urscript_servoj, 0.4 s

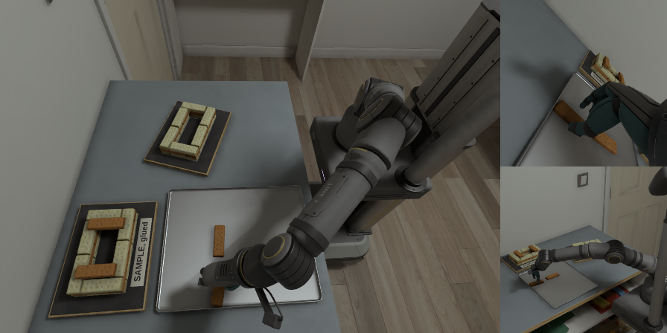R joints -65 54 -25 54 -15 57 68, 493 422 35, 1 0 -100, 99 -16 1, 19, tips 13 17 105, 13 61 106, 5 36 62. Torso joints 470. Base. Camera 472 525 631, -9 -54 -83, -100 7 6
servoj([-1.1288, 0.9484, -0.4352, 0.9377, -0.2658, 0.9867, 1.1947])
rq_move(194)
set_thumb([0.013, 0.017, 0.105])
set_index([0.013, 0.061, 0.106])
set_middle([0.005, 0.036, 0.062])
set_torso([0.470])
set_base([0.000, 0.000, 0.0000])

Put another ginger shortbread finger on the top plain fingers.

servoj([-1.1318, 0.9511, -0.4359, 0.9492, -0.2670, 0.9727, 1.2016])
rq_move(193)
